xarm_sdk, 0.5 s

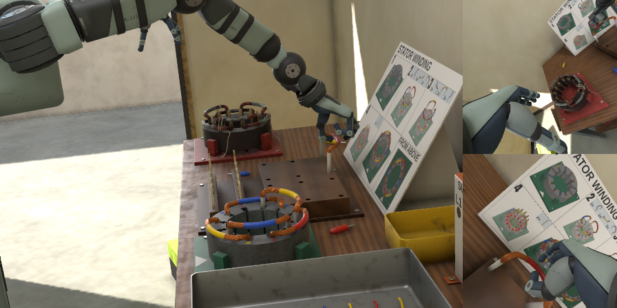R 677 -190 93, 0 1 -100, 95 -32 -1, 11, tips 14 23 90, 15 57 91, 5 36 62, -8 34 55. L 424 235 297, 1 0 -100, -100 0 -1, 81, tips 13 10 103, 18 -89 104, 3 -89 105, -11 -90 102. Base. Camera -48 -1507 574, 32 89 -31, 92 -37 -10
right.set_servo_cartesian([677.3, -189.8, 93.5, -179.7, -0.8, 71.3])
right.set_gripper_position(119)
right.move_thumb(14.1, 22.6, 90.4)
right.move_index(14.8, 56.7, 91.4)
right.move_middle(5.2, 36.2, 61.9)
right.move_ring(-8.5, 33.6, 55.1)
left.set_servo_cartesian([424.3, 235.0, 297.4, -179.5, 0.1, -90.0])
left.set_gripper_position(850)
left.move_thumb(12.6, 10.3, 103.3)
left.move_index(17.7, -89.0, 104.3)
left.move_middle(3.3, -89.5, 105.3)
left.move_ring(-10.5, -90.1, 102.1)
base.move(0.0, 0.0, 0.0)

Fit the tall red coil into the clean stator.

right.set_servo_cartesian([677.3, -191.5, 92.9, -179.7, -0.7, 71.5])
right.set_gripper_position(110)
right.move_thumb(14.7, 24.1, 90.4)
right.move_index(14.8, 56.1, 91.2)
right.move_middle(5.2, 36.4, 61.2)
right.move_ring(-8.5, 33.6, 55.2)
left.set_servo_cartesian([424.1, 234.9, 297.5, -179.5, 0.1, -90.0])
